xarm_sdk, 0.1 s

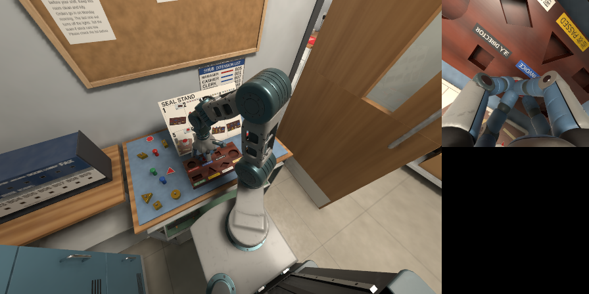R 431 10 59, 0 0 -100, 5 100 0, 24, tips 0 -14 159, 9 0 152, 0 29 159, -6 0 152. Base. Head -26 52. Camera 7 130 695, 55 -27 -79, -44 -90 0
arm.set_servo_cartesian([430.8, 10.1, 59.4, -180.0, 0.1, 177.1])
arm.set_gripper_position(126)
arm.move_thumb(0.0, -13.8, 158.6)
arm.move_index(9.0, 0.0, 151.8)
arm.move_middle(0.0, 29.0, 158.7)
arm.move_ring(-6.4, 0.0, 151.9)
base.move(0.0, 0.0, 0.0)
head.move(-26.0, 52.2)

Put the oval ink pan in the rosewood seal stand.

arm.set_servo_cartesian([431.0, 10.7, 56.9, -179.9, 0.1, 177.1])
arm.set_gripper_position(46)
arm.move_thumb(0.0, 1.6, 149.8)
arm.move_index(4.3, 0.0, 149.2)
arm.move_middle(0.0, 6.4, 147.9)
arm.move_ring(-0.7, 0.0, 148.2)
